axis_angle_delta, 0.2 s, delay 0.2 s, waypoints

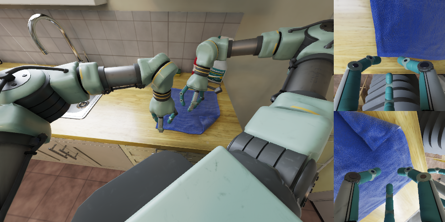R 339 -346 70, -13 35 -93, 23 92 32, 44, tips 0 -30 146, 25 15 146, -25 15 146. L 335 -192 56, -2 3 -100, -19 -98 -2, 44, tips 0 30 147, 26 -15 147, -26 -15 146. Camera 90 -48 452, 55 -37 -75, -56 -83 0

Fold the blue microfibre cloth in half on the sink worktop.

right position: 0.0 0.0 -1.0; rotation: -0.19 -0.35 0.92 0.5; gripper: 4.3; thumb: 0.0 0.0 0.0; index: 0.0 0.0 0.0; middle: 0.0 0.0 0.0
left position: -0.1 -0.2 -0.2; gripper: 4.4; thumb: 0.0 0.1 -0.1; index: 0.0 0.0 -0.1; middle: 0.0 0.0 0.0
